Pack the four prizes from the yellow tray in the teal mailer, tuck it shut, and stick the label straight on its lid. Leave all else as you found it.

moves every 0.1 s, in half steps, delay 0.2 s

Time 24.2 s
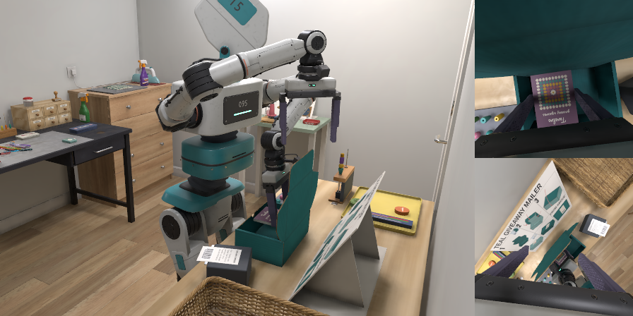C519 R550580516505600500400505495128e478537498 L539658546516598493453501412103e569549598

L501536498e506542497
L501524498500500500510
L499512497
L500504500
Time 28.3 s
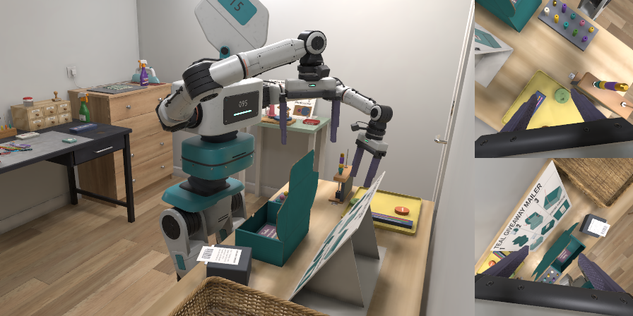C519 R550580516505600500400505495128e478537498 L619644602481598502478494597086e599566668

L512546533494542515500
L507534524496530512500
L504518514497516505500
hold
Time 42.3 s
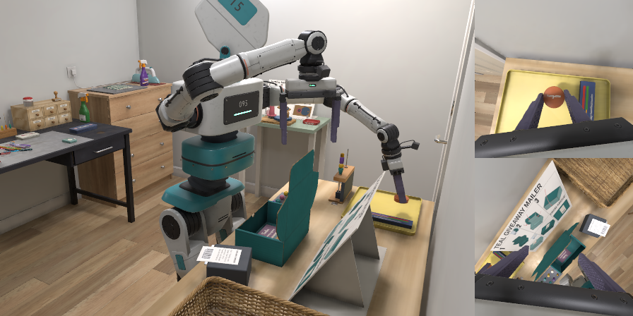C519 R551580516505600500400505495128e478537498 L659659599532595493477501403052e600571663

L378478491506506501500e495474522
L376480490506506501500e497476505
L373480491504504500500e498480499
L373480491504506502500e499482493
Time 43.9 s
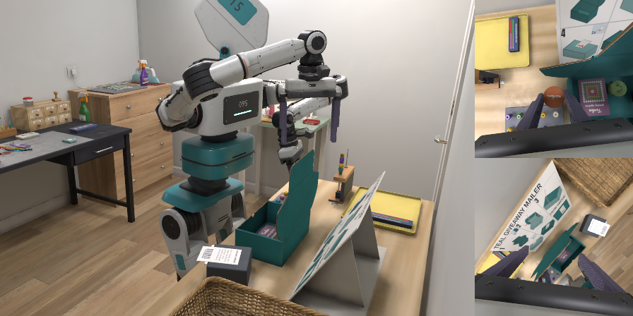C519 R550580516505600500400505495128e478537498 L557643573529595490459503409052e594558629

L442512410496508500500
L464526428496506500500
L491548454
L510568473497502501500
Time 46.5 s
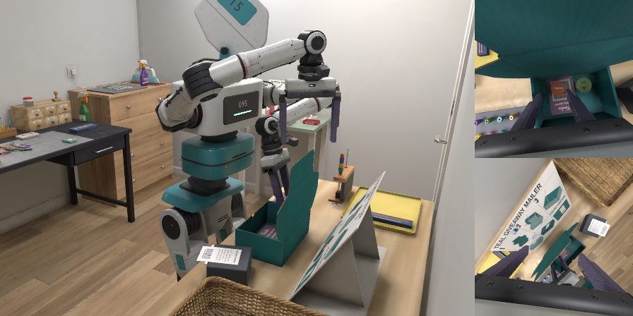C519 R550580516505600500400505495128e478537498 L544643553527595485452499412063e582561607

L580500604507504513500e559500643
L586508601509504514500e544506651
L593510593510504515500e529510654
L603512574513504514500
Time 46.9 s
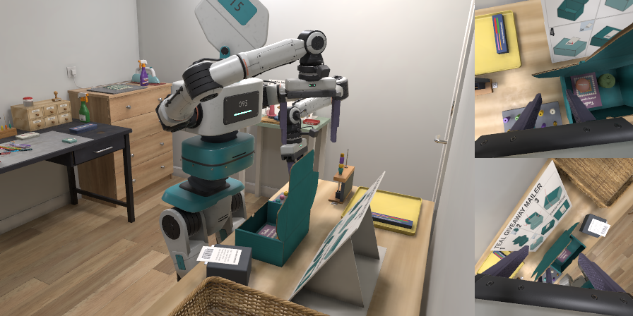C519 R550580516505600500400505494128e478537498 L560641575518598487450498414063e596560634

L611514551514504512500
L614518516517504511500
L617518486519504510500
L619522469516502509500e503510452
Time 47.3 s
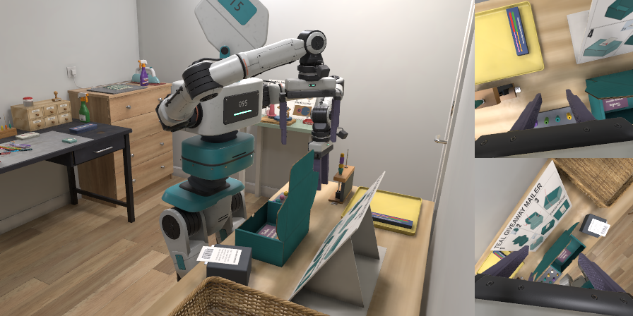C519 R550580517505600500400505494128e478537498 L583644589507600495447499415063e599563662

L621528465509498505503e502514446
L624534471504496502500e501524448
L627538480500494500500e499528452
L626542486496492498500e497530455
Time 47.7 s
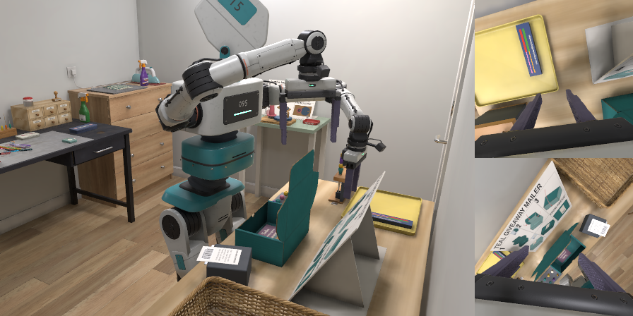C519 R550580516505600500400505495128e478537498 L609650584499600505447504415063e600566655

L623542491493492496500
L601534493493494496500
L575526495494496494500
L541514495
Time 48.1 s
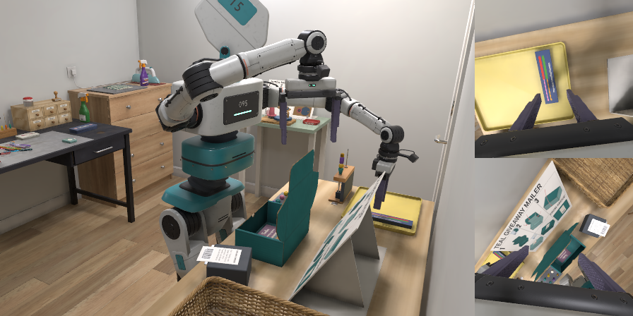C519 R550580516505600500400505495128e478537498 L635658582498600502452501412066e599573644

L514506496
hold
hold
L499520497
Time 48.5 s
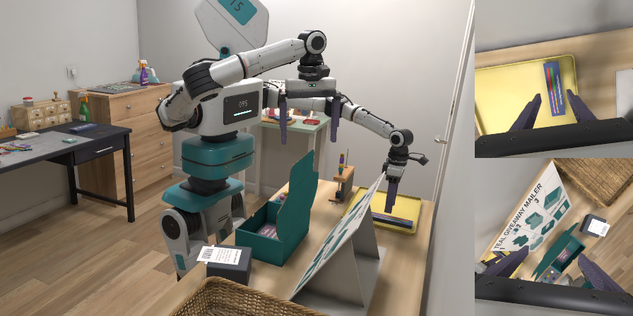C519 R550580516505600500400505495128e478537498 L643661581499600500453500412066e598577639

L497540496500498500500
L497548496
L499540497
L498530499
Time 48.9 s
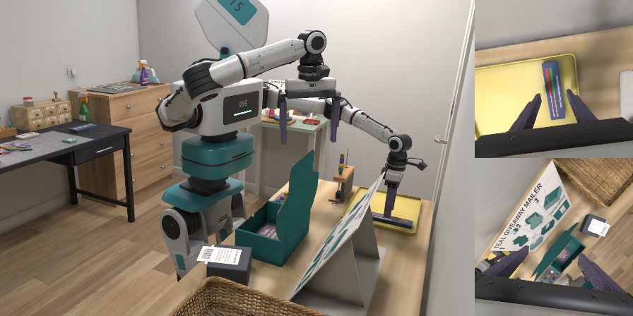C519 R550580516505600500400505495128e478537498 L642667581500600500453500412066e598580638

L500522500
L501512498
hold
hold
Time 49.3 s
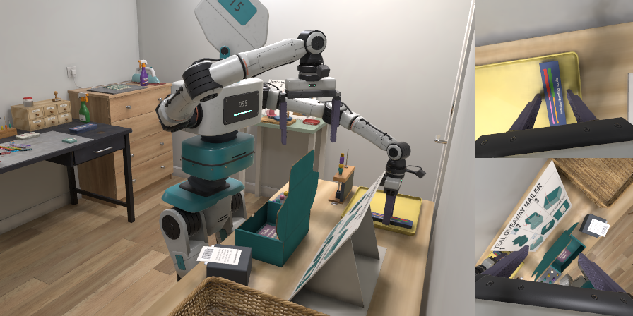C519 R550580516505600500400505495128e478537498 L642673581500600500453500412066e597584636

L499500502500500500468
hold
hold
hold
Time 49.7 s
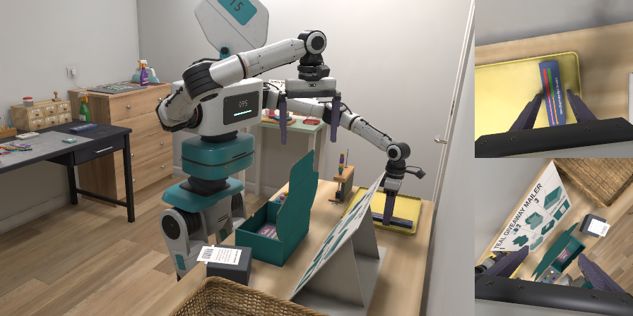C519 R550580516505600500400505495128e478537498 L642673580500600500453500412066e597584636

hold
hold
L500496500
L500476500
L500454500
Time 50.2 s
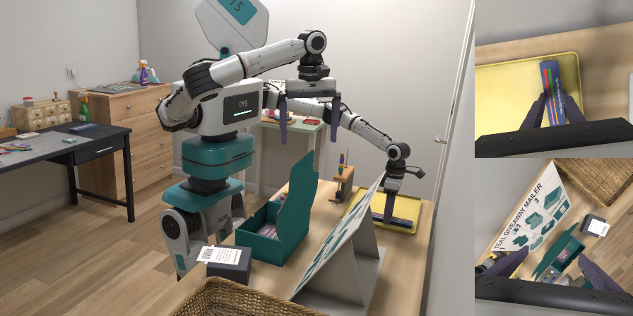C519 R550580516505600500400505495128e478537498 L642673581500600500453500412042e597584636

L503442499e505462512
L500446500
L500466500
hold
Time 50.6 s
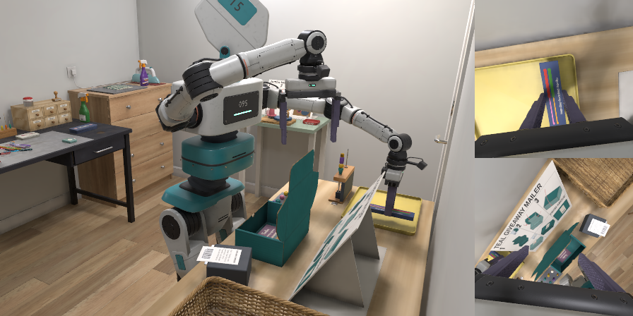C519 R550580516505600500400505495128e478537498 L642663580500600500453500412042e598579638

hold
hold
L467490507506512501500
L433482514512524502500
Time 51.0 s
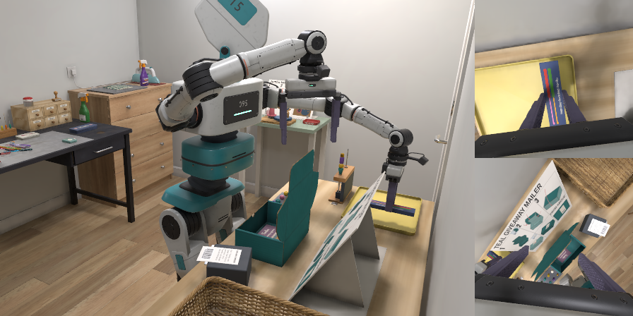C519 R550580516505600500400505495128e478537498 L642660581500600500453500412042e598577639

L403476520517534502500
Re500500500 L381474527518540505500e505468532
L372476531515540506500e504466531
L371478533512540507500
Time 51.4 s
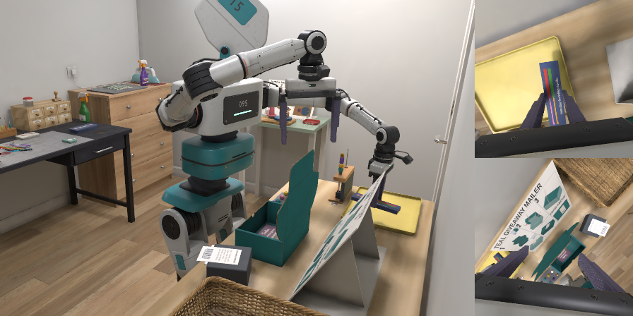C519 R550580516505600500400505495128e478537498 L626657584500600509437507423042e599573644

L372482531507540504500
L373484529504540502500
L372486531502540501500e500484516
L373488529498538499500e499486502
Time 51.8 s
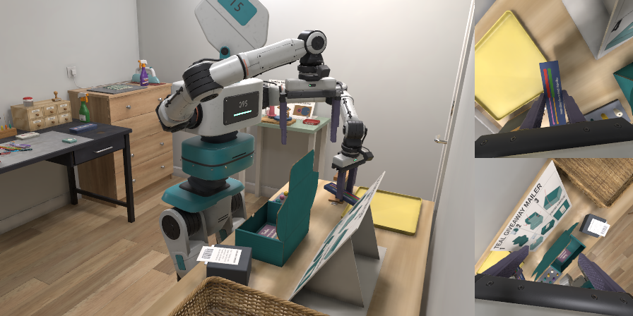C519 R550580516505600500400505495128e478537498 L598652590503599516416511446042e600567652

L371490524496538498500e500488491
L370490518496540500500e496490466
L370490505496544500500
L373488484496546500500
